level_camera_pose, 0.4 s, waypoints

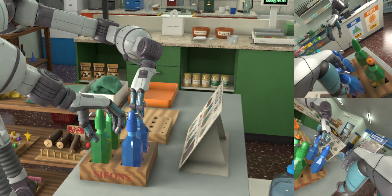R -128 488 1119, 29 95 12, 87 -32 37, 49, tips 22 23 153, 30 93 154, 6 93 154. L -29 524 1408, -2 100 -1, 15 1 99, 53, tips 21 -21 153, 34 -94 155, 9 -94 155. Camera 743, 0 32 95, 100 -1 0
R468622530529595512587468537049t500500500i500500500m500500500 L493631602498600499515501599053t500500500i500500500m500500500

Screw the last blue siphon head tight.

R468622530529595512587468537050 L493628602498600499515501599054t501500500i500499500m500499500
